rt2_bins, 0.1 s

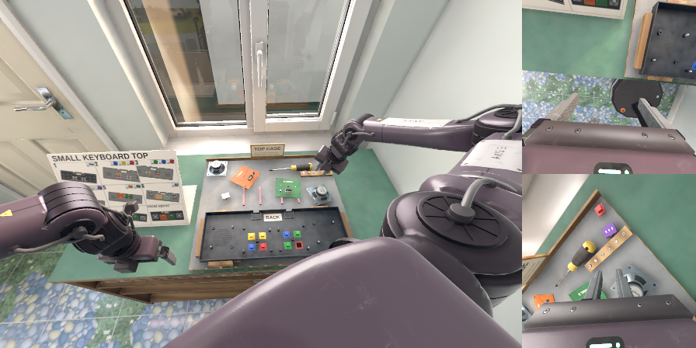R 421 -544 98, 27 -6 -96, -90 -37 -23, 24. L 404 123 174, 0 0 -100, -50 -86 0, 110. Base. Head -33 51. Camera 118 -44 733, 52 -34 -78, -55 -84 0

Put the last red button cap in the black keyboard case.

0 138 113 127 116 128 142 200 128 128 128 128 128 128 0 128 128 128 128 128
